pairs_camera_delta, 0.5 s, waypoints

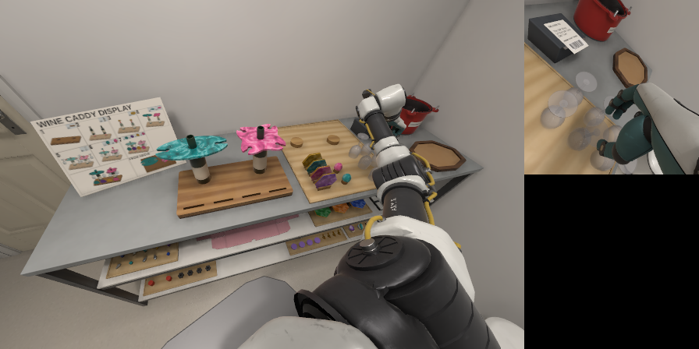R 497 -153 766, -2 67 74, 91 -30 30, 40, tips 15 19 124, 23 75 125, 6 75 125, -10 40 66, -21 40 59. Base. Head -35 45. Camera 622, 3 -67 -74

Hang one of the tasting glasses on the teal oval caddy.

position x=+3 y=+21 z=+21 rotation rx=-0.1 ry=-0.6 rz=+0.0 grip=+1 thumb thumb_x=+0 thumb_y=+0 thumb_z=+0 index index_x=+0 index_y=+0 index_z=+0 middle middle_x=+0 middle_y=+0 middle_z=+0 little little_x=+0 little_y=+0 little_z=-1 | base forward=+0 left=+0 turn_left=+0.0
